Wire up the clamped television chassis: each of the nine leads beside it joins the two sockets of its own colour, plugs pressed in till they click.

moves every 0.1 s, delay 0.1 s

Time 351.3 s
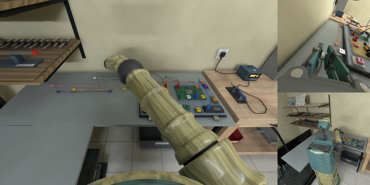C543 R498642468589544515516500401015e493569359 E488542

R552472503497500519500
R557471502497500522500e560426503
R558471501496500523500e570436502
R557473502495500524500e578448501
R557476503495501525500
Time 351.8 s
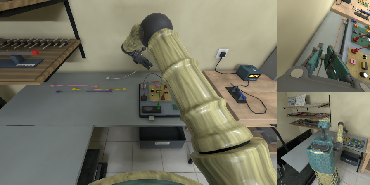C543 R526627469568572511516500401015e519531360 E488542

R558477503496502525500e575469495
R561477502496503526500e562475492
R560478501497507526500e558484492
R559480501498512526500e568496494
R560483500499516525500e575503493
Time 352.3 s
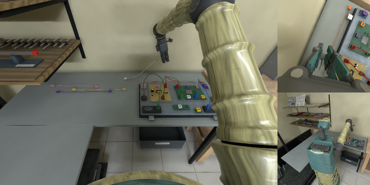C543 R558615470527596503510500401015e557514358 E488542

R560485499500518525500e574507490
R558485498502519523500e570507486
R556485496504520521500
R555485491505521520500
R554486485506523518500
